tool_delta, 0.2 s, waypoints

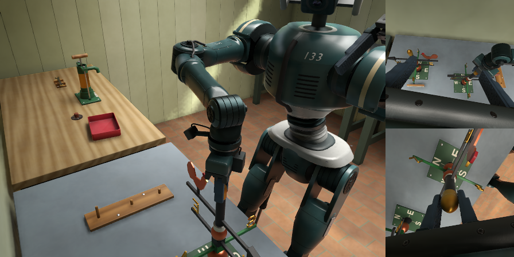R 64 479 532, 0 100 -1, 36 1 93, 28. L 268 158 423, -71 63 -33, -39 4 92, 110. Base. Camera 761, 0 50 87, 100 0 0

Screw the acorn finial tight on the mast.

R499501500500500512498 L500500500 B500500500
